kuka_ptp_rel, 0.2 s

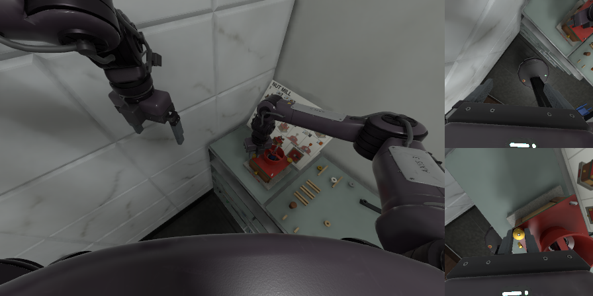R joints 76 34 -94 81 -76 -10 128, 516 -171 120, 1 0 -100, 15 -99 0, 24. L joints 150 35 -124 120 -71 43 148, 394 149 440, 0 0 -100, -34 -94 0, 110. Torso joints 882. Base. Camera 129 -3 743, 57 -2 -82, -4 -100 0

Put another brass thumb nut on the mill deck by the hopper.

R: PTP_REL {A1 -2.49, A2 -0.39, A3 4.02, A4 -1.36, A5 -2.23, A6 -2.02, A7 21.30}
R: GRIP(33.5)
